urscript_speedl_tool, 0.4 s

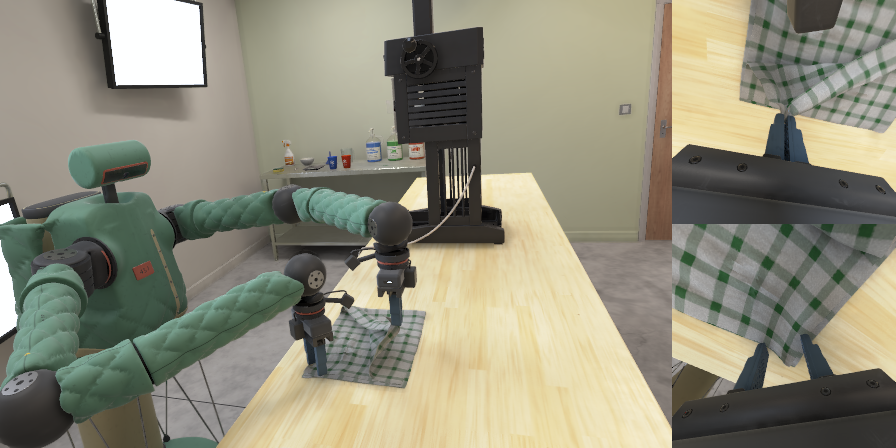R -98 543 867, 0 100 -1, 46 -1 -89, 44. L 84 451 864, 0 100 0, 30 0 95, 2. Camera 1499, -3 26 97, 99 10 0

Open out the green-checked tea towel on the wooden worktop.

speedl(in_tool([0.000, 0.001, 0.001, 0.00, 0.00, 0.00]), a=5) # right
rq_move(199) # right
speedl(in_tool([0.000, 0.000, 0.000, 0.00, 0.00, 0.00]), a=5) # left
rq_move(251) # left
